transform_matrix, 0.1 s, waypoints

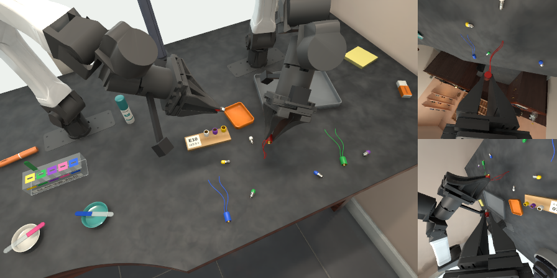R 337 6 198, 13 84 -52, -16 -50 -85, 9. L 401 107 119, 43 -50 -75, 51 82 -26, 13. Camera 646 -129 574, -54 21 -82, 44 90 -6
right matrix: 0.979 -0.163 0.125 0.337 -0.191 -0.502 0.843 0.006 -0.074 -0.849 -0.522 0.198; gripper: 0.009
left matrix: -0.746 0.507 0.431 0.401 0.270 0.823 -0.499 0.107 -0.608 -0.256 -0.751 0.119; gripper: 0.013

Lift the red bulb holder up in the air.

right matrix: 0.978 -0.169 0.126 0.337 -0.195 -0.495 0.847 0.006 -0.081 -0.852 -0.517 0.198; gripper: 0.004
left matrix: -0.658 0.621 0.425 0.398 0.331 0.746 -0.578 0.106 -0.676 -0.239 -0.697 0.122; gripper: 0.009
